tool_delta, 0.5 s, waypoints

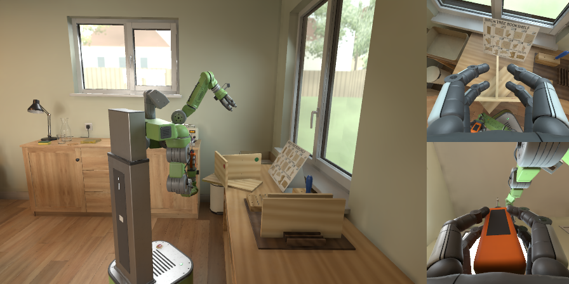R -150 466 1714, -1 -100 1, 0 -1 -100, 28, tips 18 -21 144, 18 23 145, -18 27 146, -18 -24 145. L 124 105 1650, 66 73 16, 24 0 -97, 30, tips 19 23 146, 18 -23 146, -18 -23 146, -18 23 146. Base. Camera 1362, 0 20 98, 100 -1 0

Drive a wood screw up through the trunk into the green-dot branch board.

R502499374500500500485t499535481i503451468m503448469r503549469 L414500593t500500500i500500500m500500500r500500500 B500500500
